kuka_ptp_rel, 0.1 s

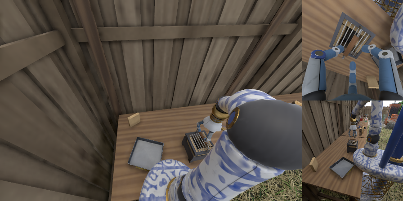R joints 34 2 -1 126 0 52 -133, 326 -187 256, 0 0 -100, -14 99 0, 52, tips 0 -34 147, 30 17 146, -30 17 146. Torso joints 542. Base. Camera 23 149 813, 74 -2 -67, -3 -100 0

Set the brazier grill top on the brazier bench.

PTP_REL {A1 -0.05, A2 1.31, A3 -0.04, A4 0.93, A5 0.03, A6 -2.24, A7 -0.02}
GRIP(43.9)
SET_thumb({thumb_x 0.0, thumb_y 1.9, thumb_z 0.0})
SET_index({index_x -2.2, index_y -0.5, index_z 0.0})
SET_middle({middle_x 2.2, middle_y -2.2, middle_z 0.0})
